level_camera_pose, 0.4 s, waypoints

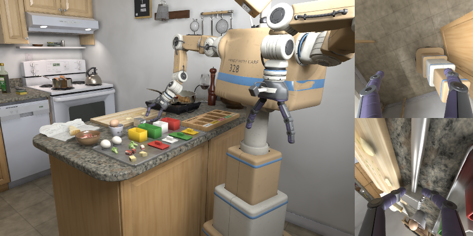R -160 414 1512, -64 77 1, 59 49 -64, 33, tips 0 -25 146, 0 24 146. L 268 236 724, 0 100 0, -54 0 84, 126, tips 0 75 146, 0 -74 147. Base. Camera 1376, 0 27 96, 100 -1 0
R460603628436577501559549436033t500500500i500500500 L567559431500600500446500584126t500500500i500500500 B500500500

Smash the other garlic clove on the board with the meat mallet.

R467597637478597501569517430033
